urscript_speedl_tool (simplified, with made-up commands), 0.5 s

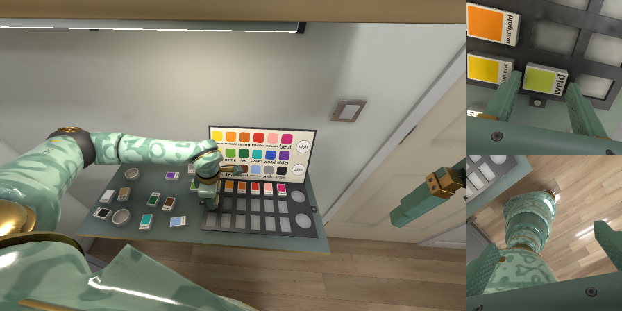R 274 220 77, 0 100 0, 91 0 -41, 110. L -69 530 310, 1 100 0, -8 0 -100, 52. Base. Head 24 46. Camera 566, 0 72 69, 100 0 0

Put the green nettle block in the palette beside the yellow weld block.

right: speedl(in_tool([0.000, 0.000, 0.000, 0.00, 0.00, 0.00]), a=5)
right: rq_move(0)
left: speedl(in_tool([-0.063, -0.056, -0.054, 0.00, 0.00, 1.29]), a=5)
left: rq_move(160)
set_base([0.000, 0.000, 0.000])
set_head([0.00, 0.00])
